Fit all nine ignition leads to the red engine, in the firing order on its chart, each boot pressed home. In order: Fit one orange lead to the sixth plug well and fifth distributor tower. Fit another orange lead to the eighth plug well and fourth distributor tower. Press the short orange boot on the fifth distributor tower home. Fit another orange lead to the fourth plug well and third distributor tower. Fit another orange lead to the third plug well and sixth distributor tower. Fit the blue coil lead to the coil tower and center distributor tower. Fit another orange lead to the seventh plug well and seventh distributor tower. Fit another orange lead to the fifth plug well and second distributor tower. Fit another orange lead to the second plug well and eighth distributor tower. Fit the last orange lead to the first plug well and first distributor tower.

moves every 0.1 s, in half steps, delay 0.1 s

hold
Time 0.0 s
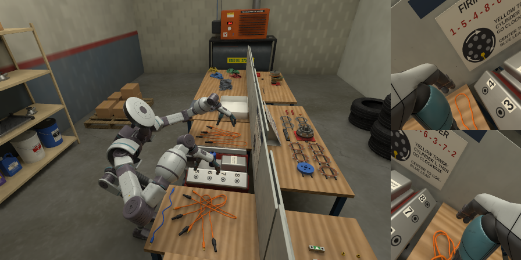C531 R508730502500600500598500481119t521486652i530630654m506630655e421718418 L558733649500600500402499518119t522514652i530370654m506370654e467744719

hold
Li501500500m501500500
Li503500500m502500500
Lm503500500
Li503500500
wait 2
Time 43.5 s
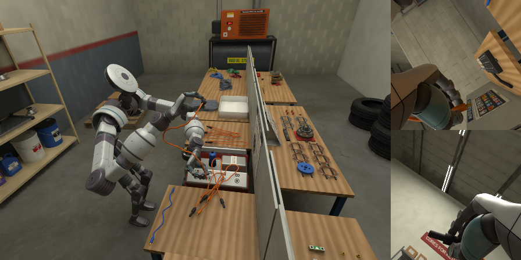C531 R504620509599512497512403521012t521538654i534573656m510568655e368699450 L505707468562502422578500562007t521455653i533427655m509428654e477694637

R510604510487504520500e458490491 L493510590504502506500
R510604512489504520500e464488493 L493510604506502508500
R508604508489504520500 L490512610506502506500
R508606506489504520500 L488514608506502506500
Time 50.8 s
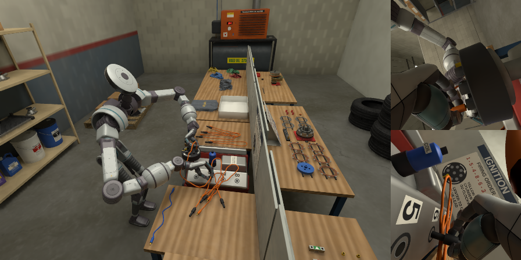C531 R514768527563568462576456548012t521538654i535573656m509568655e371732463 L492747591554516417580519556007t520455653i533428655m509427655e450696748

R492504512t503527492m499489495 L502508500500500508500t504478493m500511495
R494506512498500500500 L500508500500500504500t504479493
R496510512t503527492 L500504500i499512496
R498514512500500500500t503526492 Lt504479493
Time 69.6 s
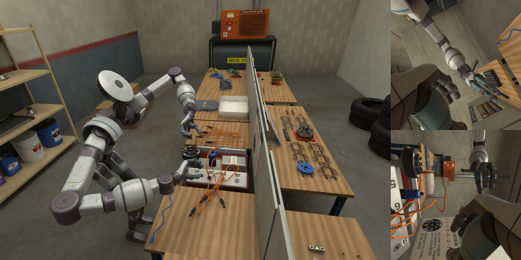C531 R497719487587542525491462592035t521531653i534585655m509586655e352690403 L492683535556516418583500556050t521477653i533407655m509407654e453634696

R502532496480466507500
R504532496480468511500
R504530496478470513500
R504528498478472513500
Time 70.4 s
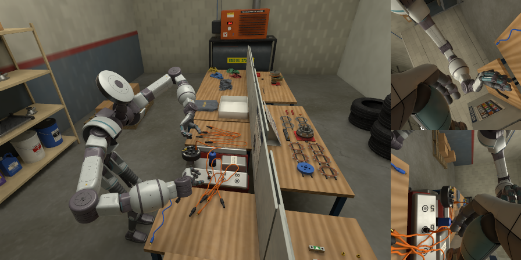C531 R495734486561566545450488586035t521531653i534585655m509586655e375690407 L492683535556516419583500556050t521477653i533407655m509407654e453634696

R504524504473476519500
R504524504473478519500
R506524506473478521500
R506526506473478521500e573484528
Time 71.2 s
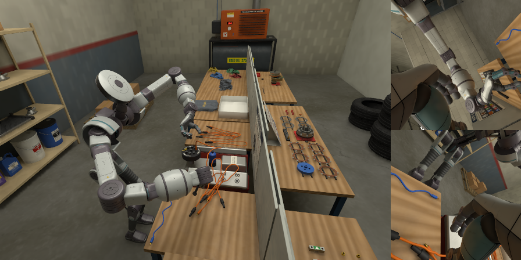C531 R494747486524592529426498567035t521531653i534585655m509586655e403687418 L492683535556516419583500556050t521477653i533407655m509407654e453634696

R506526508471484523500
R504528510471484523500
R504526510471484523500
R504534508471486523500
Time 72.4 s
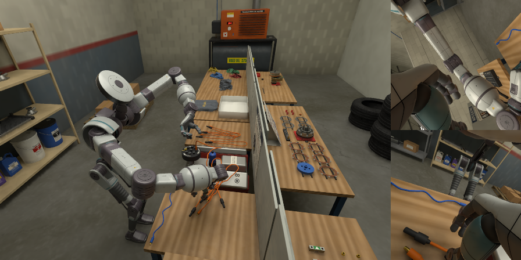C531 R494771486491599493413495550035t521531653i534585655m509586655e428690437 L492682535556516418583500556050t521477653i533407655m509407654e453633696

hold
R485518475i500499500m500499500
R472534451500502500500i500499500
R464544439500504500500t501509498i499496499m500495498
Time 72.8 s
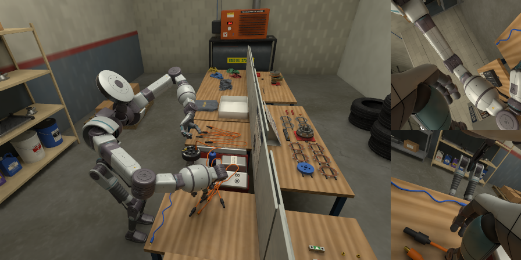C531 R492773483491599493414495550034t521531653i534585655m509585655e425692434 L492683535556516418583500556050t521477653i533407655m509407654e453634696

R468540445t500501500i500499500m500499500
R477534463t500502500i500499500m500499500
R489526482t501513497i499493498m500493498 L502500502
R496524494t500499500i500499500m500500501
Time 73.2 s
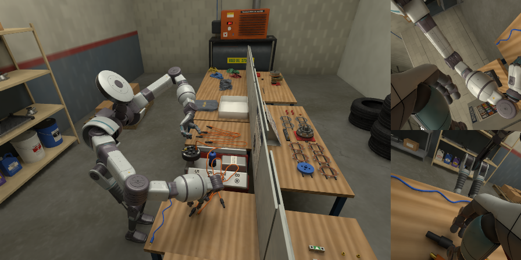C531 R486781473491599494414495551029t522534653i533583654m509583654e420694430 L491683535556516418583500556050t521477653i533407655m509407654e453633696

R500524496t500505499i500498499m500497499
R500524498t499492502i501504501m500504501
R498520498
R498512498
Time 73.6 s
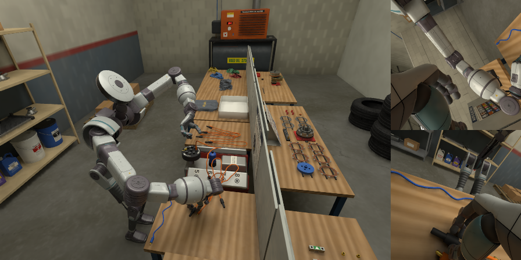C531 R486786473491599493414495551024t522537652i533581654m509581654e420697431 L492683535556516418583500556050t521477653i533407655m509407654e453633696

Rm500501501
R500508500t500495502
hold
Rt500494501
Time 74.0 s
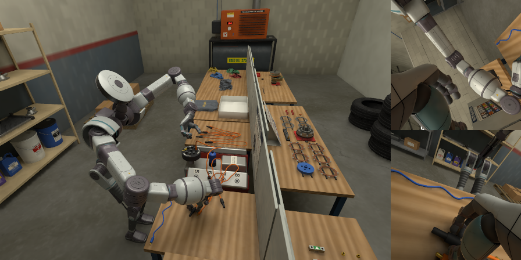C531 R485786473491599493414496551025t521536653i534582654m509582654e420696431 L492682535556516418583500556050t521477653i533407655m509407654e453633696

R500508498
R500506498t500498501m500499501
Rt500502501i500497501m500496501
hold
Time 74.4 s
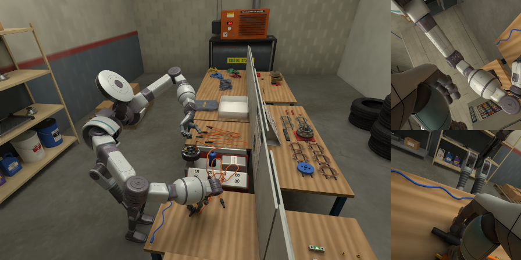C531 R485786473491599493414496551026t521536653i534582654m509582655e420696431 L492683535556516418583500556050t521477653i533407655m509407654e453634696

Rt500505500i500496500m500494500
Rt500506500i500494500m500494500
R500506500t500506500i500494500m500494500
Rt500502500i500494500m500499500
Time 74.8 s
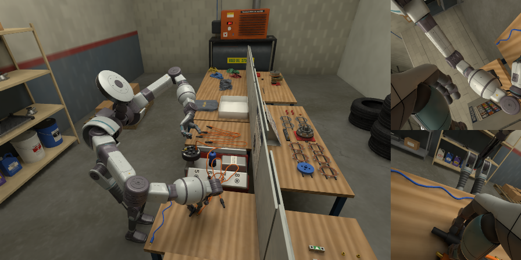C531 R486785472491599493414496551019t521538654i534577655m509576655e420696431 L492683535556516418583500556050t521477653i533407655m509407654e453633696

Rt501514496i499495498m500494497
Rt503527490i498489495m499488494
Rt504538484i497485493m499484492
Rt504535485i497484493
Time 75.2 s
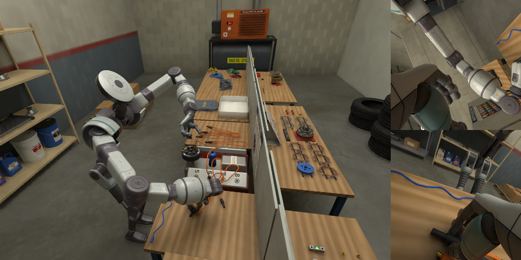C531 R486786472491599493414496551014t521541653i534576655m509574654e420696431 L492683535556516418583500556050t521477653i533407655m509407654e453633696

Rt504534486i497482494m499484493
hold
hold
hold
R503494480
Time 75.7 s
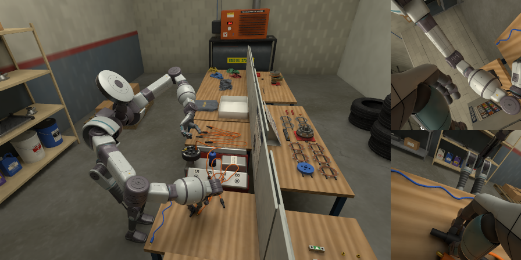C531 R486786472491599493414496551013t521542653i534576655m509574654e420696431 L492682535556516418583500556050t521477653i533407655m509407654e453633696

R505482458
R506474448t504532487i497483494m499485493e490478488
R504472448t503526491i497487496m499488495
R506472448t503525491
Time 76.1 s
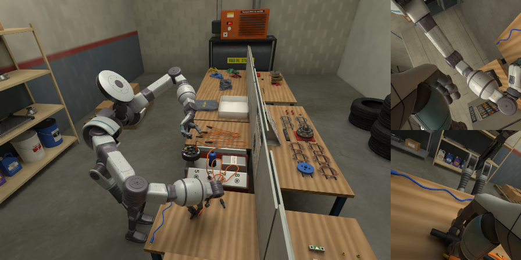C531 R487782464491599494414495551013t521542653i534576655m509574654e418693428 L492683535556516418583500556050t521477653i533407655m509407654e453634696

R508472450
R508470452500502500500
R508466454502504500500
R507456470510508500500
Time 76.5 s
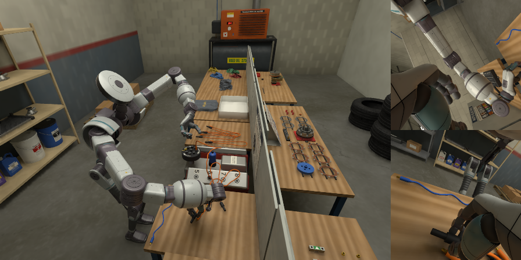C531 R488776454491599494415495552013t521542653i534577655m508574654e416690427 L492683535556516418583500556050t521477653i533407655m509407654e453634696

R508448492520514499500
R508440512526518499500
R507438522530520499500t503527490i498485495m500487494
R507438524532522499500t504530488i498484494m499486493
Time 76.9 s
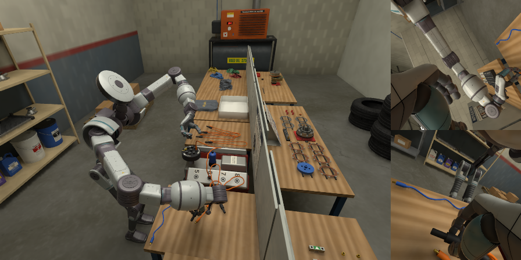C531 R490764454491599510421487560013t521542653i534577655m508574654e413689424 L492683535556516418583500556050t521477653i533407655m509407654e453634696

R505440526532522501500t504534487i497482494m499484493
R505440524532522501500t504535485i497482493m499483492e474496485
R503438518534522499500e473496483
R502436512534522499500e467500481
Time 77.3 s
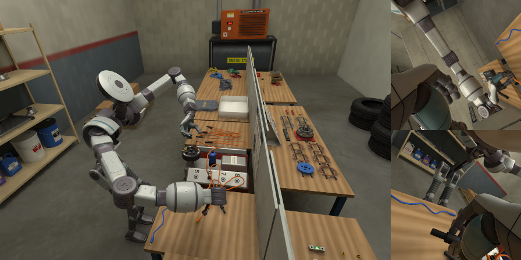C531 R491751460495594533431473567013t521542653i534576655m509574654e408688421 L492683535556516418583500556050t521477653i533407655m509407654e453634696

R500436508534522499500e465502481
R500436502534522499500
R500430496534524499500
R496434496534524499500
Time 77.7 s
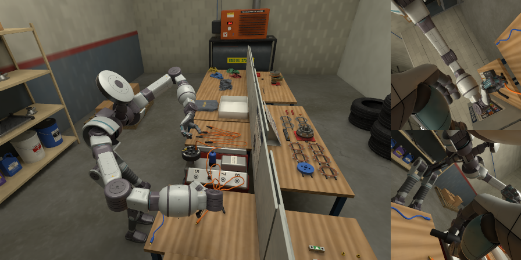C531 R492736462502584554442457569013t521542653i535576655m510574654e401688417 L492682535556516418583500556050t521477653i533407655m509407654e453633696

R496434496534522499500
R496432496532522499500
R496432496532522497500
R494434496534522497500
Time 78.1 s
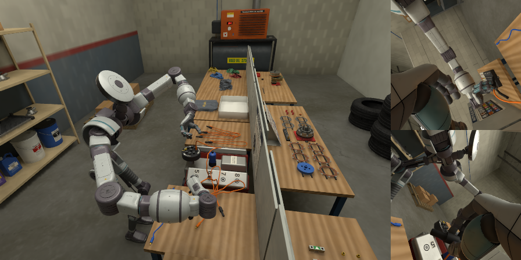C531 R492721462513570571454441566013t521542653i535576655m510574654e391689412 L492683535556516418583500556050t521477653i533407655m509407654e453633696

R496434496534522499500e451500482
R496434496534524499500e451500482
R496434498534524497500e449500482
R494434498534522497500
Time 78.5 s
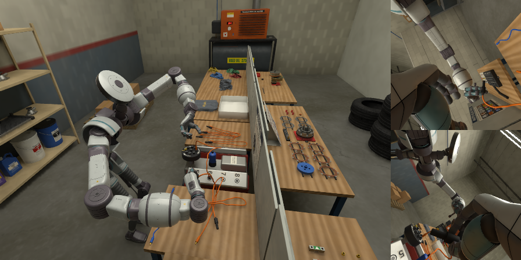C531 R492708462524554581463428559013t521542653i535576655m510574654e384689410 L492683535556516418583500556050t521477653i533407655m509407654e453633696

R494434498534522497500
R496434498534522497500
R496434500534522499500
R496434502532522499500
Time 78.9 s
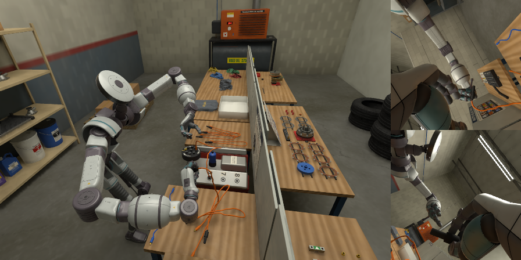C531 R491691462540531586472415544013t521542653i535576655m510574654e371690406 L492683535556516418583500556050t521477653i533407655m509407654e453633696

R496434502532524497500
R494434502532524497500
R494434502534522497500
R496432502534522497500
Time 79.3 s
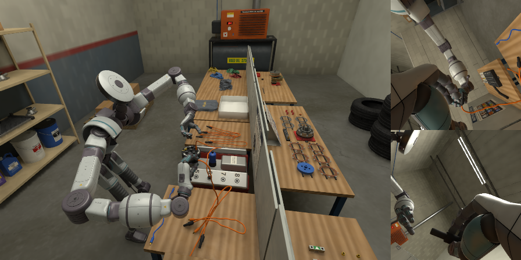C531 R491676462554512583478406528013t522542653i535576655m510574654e360689404 L492683535556516418583500556050t521477653i533407655m509407654e453633696

R496434502532522497500e462488495
R496438502530522497500
R496444504526520499500
R498456504522516499500
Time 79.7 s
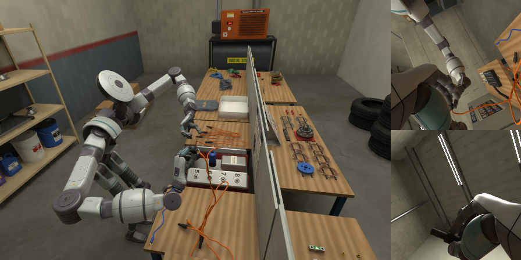C531 R491662462567493574480402509013t522542653i535576655m510573654e353687403 L492683535556516418583500556050t521477653i533407655m509407654e453633696

R498464502516512497500
R498470500514510498500
R498472502514510498500
R498470504514510498500
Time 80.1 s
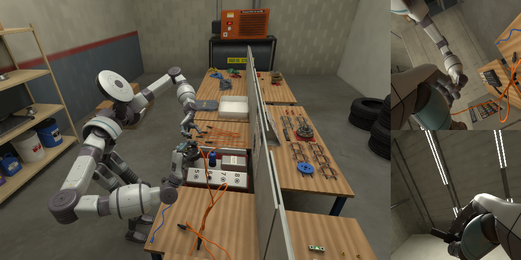C531 R491654462573485567481402499013t522542653i535576655m510573654e351686403 L492683535556516418583500556050t521477653i533407655m509407654e453633696

R498470504512510498500
R498466502512508498500
R498464502512508498500
R500460502512508498500
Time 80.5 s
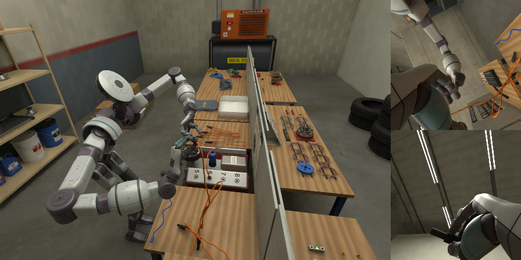C531 R491647462577478560480403491013t522542653i535576655m510573654e349686403 L492683535556516418583500556050t521477653i533407655m509407654e453633696

R500456502510508498500
R498452502
R498452500502504500500 L498500496502500500500
R498450500 L493498470510498500500
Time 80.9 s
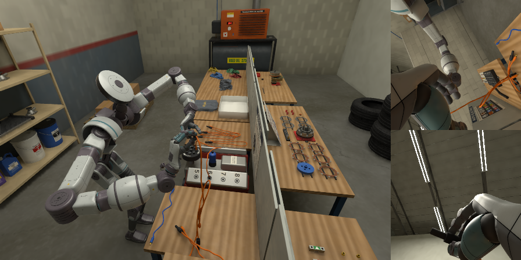C531 R491638462580475555479403486012t522542653i535576655m510573654e349685403 L492683535556516418583500556050t521477653i533407655m509407654e453633695

R500450500e502484498 L488496440520496501500
R498434496500500498500 L483494409528492501500
R498418494 L480496393532490499500
R498400498 L476496387528486497500
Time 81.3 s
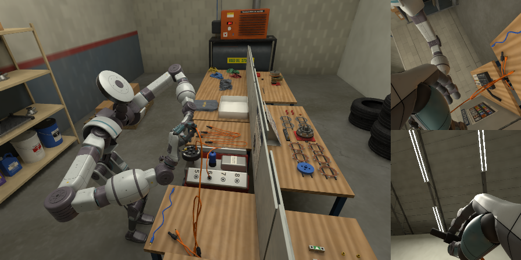C531 R491625462580474554479403486012t522542653i535576655m510573654e351682403 L490682521558528424581492559050t521477653i533407655m509407654e458618676

R498392500 L476498389522484497500
R500388502500500500500 L476500393514482494500
R500386504 L476500393506482492500e571574406
R500386502 L478502393498482494500
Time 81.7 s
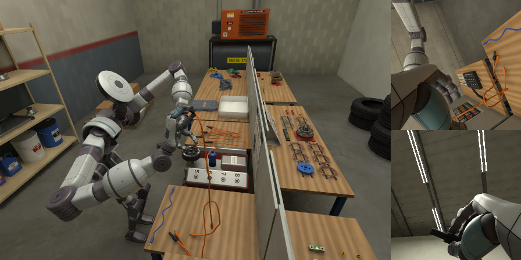C531 R491602462580474555479403486012t522542653i535576655m510573654e357680403 L485682498568537436573480566050t521477653i533407655m509407654e468619653

R500386500 L480500391492486494500
R500388498e546480506 L478502391484488493500
R496386498e550472508 L478500391478492493500
R498386500e546468508 L480502393472496497500
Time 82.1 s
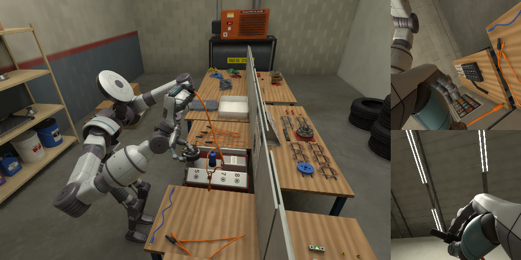C531 R491579462580475555479403486012t522542653i535576655m510573654e366675404 L481683475575530442565482574050t521477653i533407655m509407654e480641632

R500388500e546466510 L479500397468500499500
R500404500e546466512 L483504413470502501500
R500424500e532472509 L490500434474504501500
R500460498e516486505 L495504464484504499500
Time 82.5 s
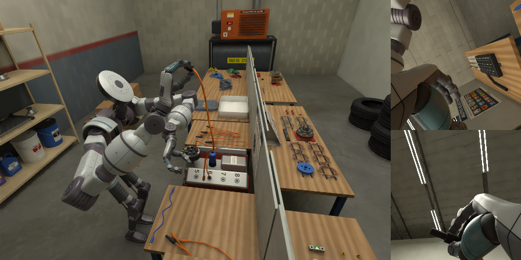C531 R491557463580475555479403486012t522542653i535576655m510573654e374668406 L477682455576519437564496577050t521477653i533407655m509407654e484666616

R498484500e508496502 L496502490492502498500
Re500502500 L500498502
hold
hold
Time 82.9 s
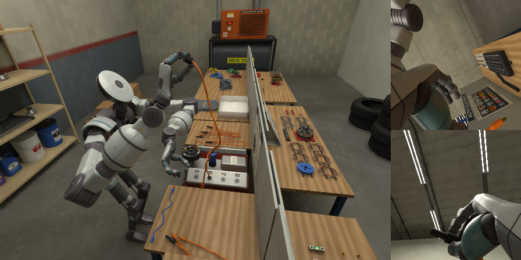C531 R491553462580475554479403486012t522542653i535576655m510573654e375667406 L477682452575515436565500576050t521477653i533407655m509407654e484671615

hold
hold
R500500500
hold
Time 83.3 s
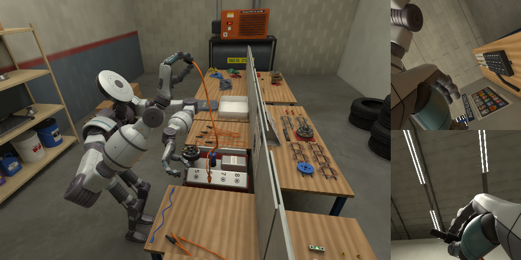C531 R491554462580474554479403486012t522542653i535576655m510573654e375667406 L477683452575515436565500576050t521477653i533407655m509407654e484671615

L500500500
hold
hold
hold
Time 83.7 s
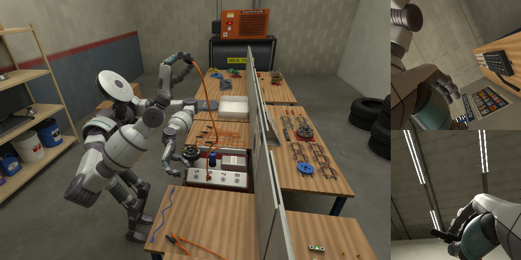C531 R491554462580474554479403486012t522542653i535576655m510573654e375667406 L477683452575515436565500576050t521477653i533407655m509407654e484671615

hold
hold
hold
hold
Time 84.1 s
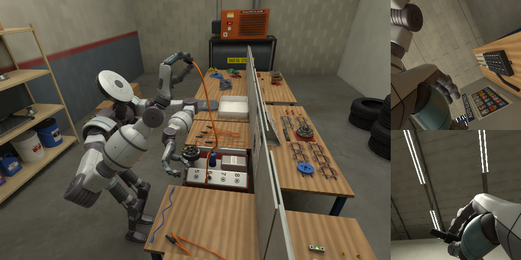C531 R491554462580474554479403486012t522542653i535576655m510573654e375667406 L477683452575515436565500576050t521477653i533407655m509407654e484671615

hold
hold
hold
hold
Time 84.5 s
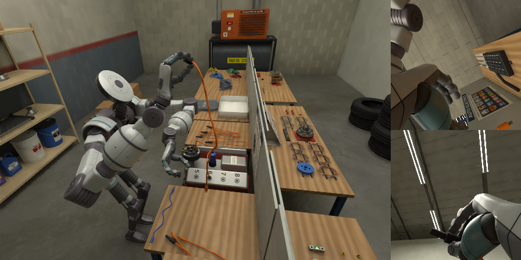C531 R491554462580474554479403486012t522542653i535576655m510573654e375667406 L477683452575515436565500576050t521477653i533407655m509407654e484671615

hold
hold
hold
hold
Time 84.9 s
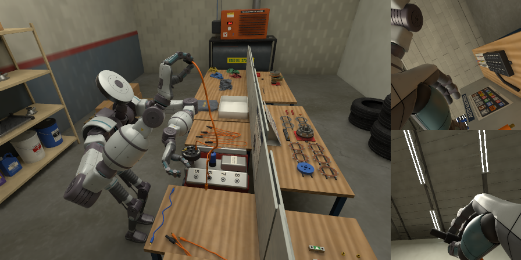C531 R491554462580474554479403486012t522542653i535576655m510573654e375667406 L477683452575515436565500576050t521477653i533407655m509407654e484671615

hold
hold
hold
hold
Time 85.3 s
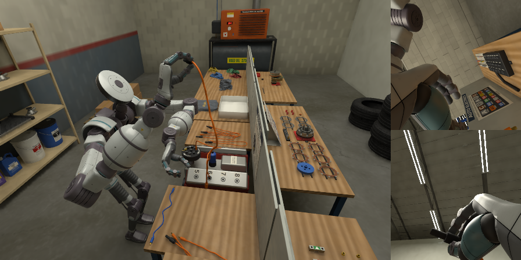C531 R491554462580474554479403486012t522542653i535576655m510573654e375667406 L477683452575515436565500576050t521477653i533407655m509407654e484671615

hold
hold
hold
hold
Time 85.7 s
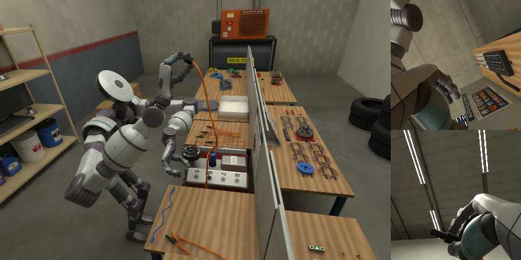C531 R491554462580474554479403486012t522542653i535576655m510573654e375667406 L477683452575515436565500576050t521477653i533407655m509407654e484671615

hold
hold
hold
hold
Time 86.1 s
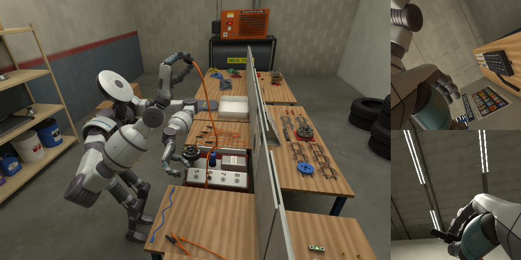C531 R491554462580474554479403486012t522542653i535576655m510573654e375667406 L477683452575515436565500576050t521477653i533407655m509407654e484671615

hold
hold
hold
hold
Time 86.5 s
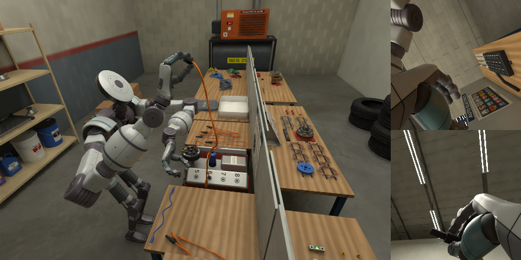C531 R491554462580474554479403486012t522542653i535576655m510573654e375667406 L477683452575515436565500576050t521477653i533407655m509407654e484671615

hold
hold
hold
hold
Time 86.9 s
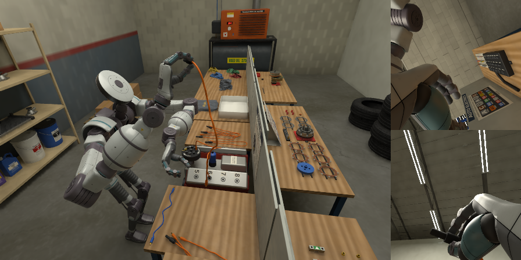C531 R491554462580474554479403486012t522542653i535576655m510573654e375667406 L477683452575515436565500576050t521477653i533407655m509407654e484671615

hold
hold
hold
hold
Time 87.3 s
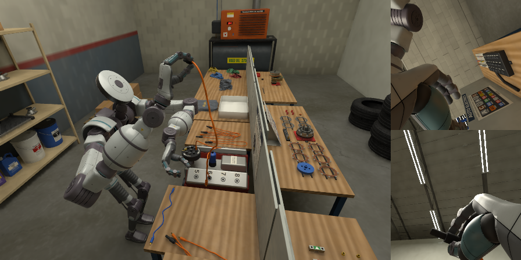C531 R491554462580474554479403486012t522542653i535576655m510573654e375667406 L477683452575515436565500576050t521477653i533407655m509407654e484671615

hold
hold
hold
hold
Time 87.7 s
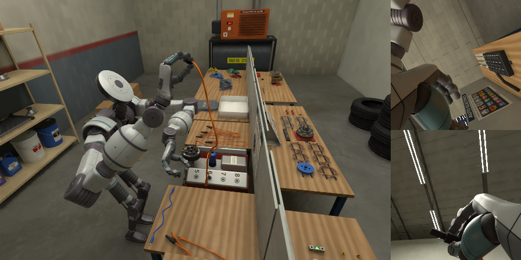C531 R491554462580474554479403486012t522542653i535576655m510573654e375667406 L477683452575515436565500576050t521477653i533407655m509407654e484671615

hold
hold
hold
hold
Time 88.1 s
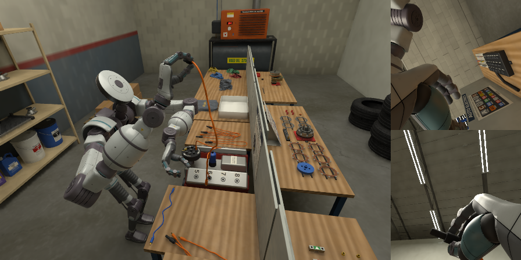C531 R491554462580474554479403486012t522542653i535576655m510573654e375667406 L477683452575515436565500576050t521477653i533407655m509407654e484671615

hold
hold
hold
hold
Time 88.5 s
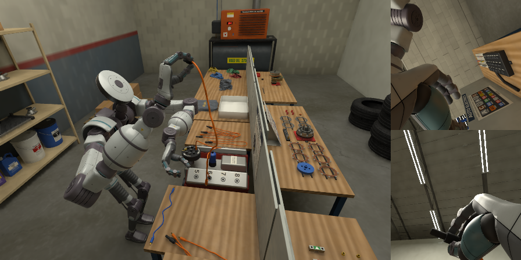C531 R491554462580474554479403486012t522542653i535576655m510573654e375667406 L477683452575515436565500576050t521477653i533407655m509407654e484671615

hold
hold
hold
hold
